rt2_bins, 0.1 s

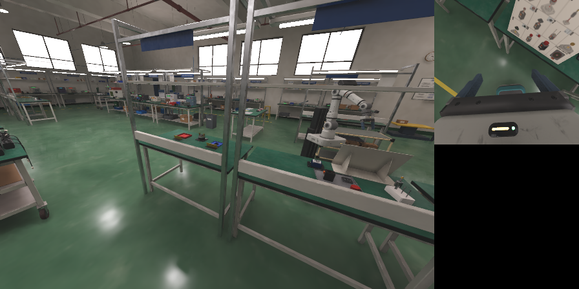R 457 -4 1158, 43 0 -90, -1 -100 0, 110. Base. Camera 1572 -1753 1492, -91 18 -37, 18 98 3

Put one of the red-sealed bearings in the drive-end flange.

0 128 128 128 128 128 128 0 131 128 127
